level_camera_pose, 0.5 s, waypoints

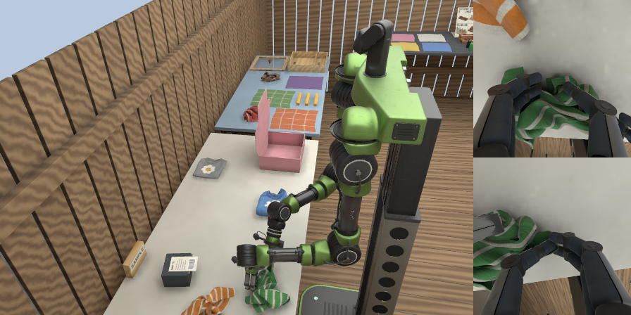R 61 1253 1042, -6 100 2, 37 1 93, 0, tips 0 -3 141, 12 5 143, -12 6 144. L -19 1268 952, -3 100 -4, 32 5 95, 32, tips 0 26 146, 12 -24 147, -12 -24 147. Base. Camera 1299, -4 56 82, 100 7 0
R515813511494600502537501593000t500500500i500500500m500500500 L495817488497600496532505595032t500500500i500500500m500500500 B500500500

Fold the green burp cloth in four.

Rt500513493i500489494m500487494 L495822488497600496533505594033
